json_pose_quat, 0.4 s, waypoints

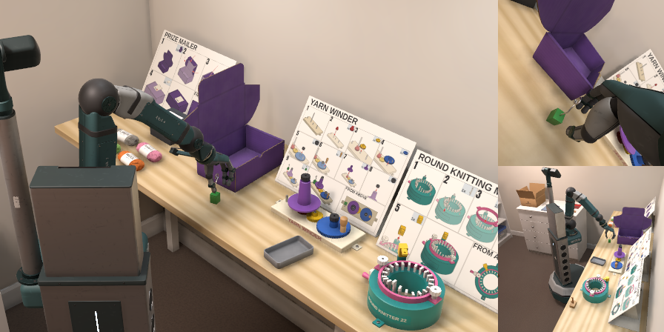R 344 -309 71, -8 -9 -99, 77 -64 0, 39, tips 15 20 124, 21 74 126, 4 74 125. Base. Camera -1578 -364 1313, 85 -2 -52, -2 -100 0
{"arm": {"position": [0.344, -0.309, 0.071], "rotation": [0.024, 0.903, 0.425, -0.054], "gripper": 0.039, "thumb": [0.015, 0.020, 0.124], "index": [0.021, 0.074, 0.126], "middle": [0.004, 0.074, 0.125]}, "base": [0.000, 0.000, 0.000]}

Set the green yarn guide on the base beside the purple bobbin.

{"arm": {"position": [0.358, -0.292, 0.029], "rotation": [0.025, 0.892, 0.448, -0.054], "middle": [0.004, 0.074, 0.126]}}
